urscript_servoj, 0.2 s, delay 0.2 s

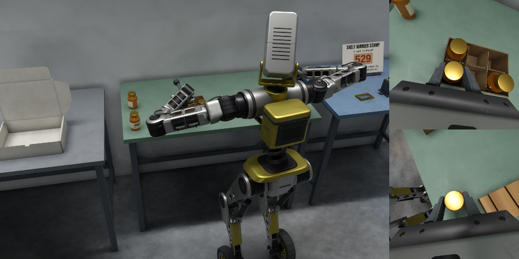R joints 99 79 -112 131 -86 44 -20, 363 -188 94, 24 53 -81, 92 -40 0, 42. L joints 38 74 -45 128 -135 66 53, 461 300 103, 65 -1 -76, -2 -100 0, 42. Torso joints 385. Base. Camera -1128 790 1174, 75 -27 -60, -34 -94 1
servoj([1.7242, 1.3764, -1.9578, 2.2828, -1.5059, 0.7719, -0.3459]) # right
rq_move(157) # right
servoj([0.6557, 1.2897, -0.7800, 2.2312, -2.3519, 1.1582, 0.9215]) # left
rq_move(157) # left
set_torso([0.385])
set_base([0.000, 0.000, 0.0000])

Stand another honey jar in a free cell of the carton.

servoj([1.7402, 1.3819, -1.9425, 2.2892, -1.4866, 0.7947, -0.3438]) # right
rq_move(183) # right
servoj([0.6481, 1.2929, -0.7813, 2.2350, -2.3610, 1.1516, 0.9281]) # left
rq_move(182) # left
set_base([0.000, 0.000, 0.0003])
